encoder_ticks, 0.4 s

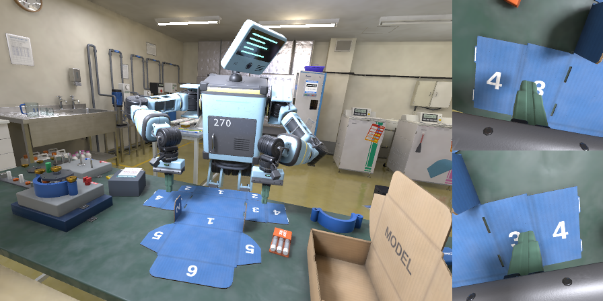R joints 100 34 -101 89 85 -76 56, 513 -184 63, 1 0 -100, 0 -100 0, 0. L joints 68 28 -53 90 57 -104 47, 512 187 64, 1 0 -100, 0 -100 0, 0. Torso joints 487. Base. Camera 1256 126 449, -96 -12 -27, -14 99 6
3180,2436,904,3062,3018,1183,2683,0,2825,2371,1440,3069,2693,864,2579,0,487,0,0,2048

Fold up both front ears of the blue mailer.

3148,2568,870,3318,2925,1204,2824,0,2721,2510,1412,3323,2719,884,2707,0,487,0,0,2048
